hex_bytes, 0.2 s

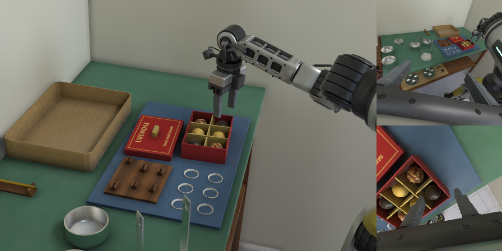R 144 793 1371, 0 100 0, 61 0 79, 60. L 380 493 580, -65 41 64, 72 8 69, 110. Base. Camera 878, 3 53 85, 100 -5 0

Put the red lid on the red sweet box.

8907137FF8318857477E9800800800800800800000800800800
